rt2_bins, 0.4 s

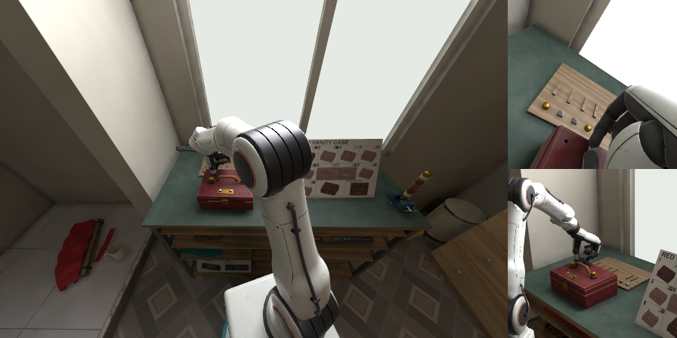R 693 123 107, -4 3 -100, 92 -40 -5, 0, tips 24 51 155, 26 81 157, 9 64 89, -14 61 79, -31 60 72. Base. Camera 21 132 708, 70 -22 -68, -30 -95 0

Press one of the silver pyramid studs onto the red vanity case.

0 128 128 124 128 128 128 255 128 128 128 128 128 128 128 128 128 128 128 128 128 128 128 128 128 128
